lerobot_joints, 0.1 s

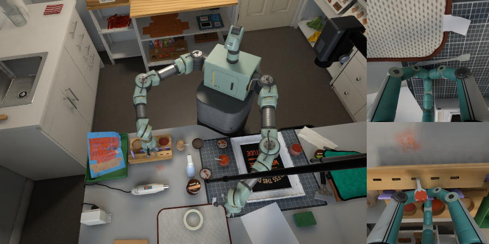R joints 97 31 -113 74 -104 87 -80, 595 -228 53, 0 0 -100, 9 -100 0, 6, tips 0 -10 146, 7 3 146, -13 8 148. L joints 85 29 -100 43 -112 93 -129, 647 333 6, 0 0 -100, -43 -90 0, 5, tips 0 10 131, 7 -2 132, -12 -7 133. Torso joints 265. Base. Camera 945 308 1280, -43 -33 -84, -52 85 -7
{"right_j1.pos": 96.9, "right_j2.pos": 30.8, "right_j3.pos": -112.9, "right_j4.pos": 74.1, "right_j5.pos": -104.1, "right_j6.pos": 86.9, "right_j7.pos": -80.1, "right_grip.pos": 4, "right_thumb_x.pos": 0.0, "right_thumb_y.pos": -10.4, "right_thumb_z.pos": 146.2, "right_index_x.pos": 6.9, "right_index_y.pos": 2.8, "right_index_z.pos": 146.3, "right_middle_x.pos": -12.5, "right_middle_y.pos": 7.5, "right_middle_z.pos": 147.6, "left_j1.pos": 84.5, "left_j2.pos": 29.1, "left_j3.pos": -100.4, "left_j4.pos": 43.2, "left_j5.pos": -111.6, "left_j6.pos": 92.6, "left_j7.pos": -129.2, "left_grip.pos": 3, "left_thumb_x.pos": 0.0, "left_thumb_y.pos": 9.7, "left_thumb_z.pos": 131.4, "left_index_x.pos": 7.4, "left_index_y.pos": -2.1, "left_index_z.pos": 131.8, "left_middle_x.pos": -11.9, "left_middle_y.pos": -6.6, "left_middle_z.pos": 132.7, "t1.pos": 264.6, "forward.pos": 0.0, "left.pos": 0.0, "turn_left.pos": 0.0}

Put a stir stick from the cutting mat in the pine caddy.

{"right_j1.pos": 97.6, "right_j2.pos": 30.7, "right_j3.pos": -112.9, "right_j4.pos": 74.3, "right_j5.pos": -104.0, "right_j6.pos": 87.5, "right_j7.pos": -80.4, "right_grip.pos": 9, "right_thumb_x.pos": 0.0, "right_thumb_y.pos": -14.3, "right_thumb_z.pos": 146.2, "right_index_x.pos": 10.9, "right_index_y.pos": 4.8, "right_index_z.pos": 146.3, "right_middle_x.pos": -15.5, "right_middle_y.pos": 9.5, "right_middle_z.pos": 146.6, "left_j1.pos": 86.2, "left_j2.pos": 32.9, "left_j3.pos": -100.8, "left_j4.pos": 49.5, "left_j5.pos": -112.2, "left_j6.pos": 93.4, "left_j7.pos": -127.1, "left_grip.pos": 0, "left_thumb_x.pos": 0.0, "left_thumb_y.pos": 8.5, "left_thumb_z.pos": 130.7, "left_index_x.pos": 2.7, "left_index_y.pos": -2.1, "left_index_z.pos": 129.0, "left_middle_x.pos": -7.1, "left_middle_y.pos": -3.9, "left_middle_z.pos": 128.9, "t1.pos": 264.6, "forward.pos": 0.0, "left.pos": 0.0, "turn_left.pos": 0.0}
